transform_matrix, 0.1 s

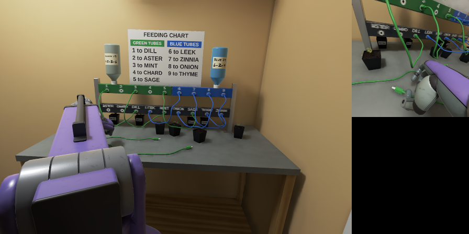R 514 453 48, 14 41 -90, 95 -32 0, 9, tips 18 28 104, 17 68 105, 6 36 87, -9 31 78, -19 32 70. Base. Camera -114 -226 402, 88 39 -28, 42 -91 3
matrix: 0.290 0.947 0.137 0.514 0.852 -0.321 0.414 0.453 0.436 -0.003 -0.900 0.048; gripper: 0.009; thumb: 0.018 0.028 0.104; index: 0.017 0.068 0.105; middle: 0.006 0.036 0.087; ring: -0.009 0.031 0.078; little: -0.019 0.032 0.070
base: 0.000 0.000 0.000

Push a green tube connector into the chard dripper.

matrix: 0.306 0.941 0.144 0.519 0.847 -0.338 0.411 0.468 0.436 -0.004 -0.900 0.020; index: 0.018 0.068 0.105; middle: 0.006 0.036 0.086; ring: -0.009 0.031 0.077; little: -0.018 0.032 0.070
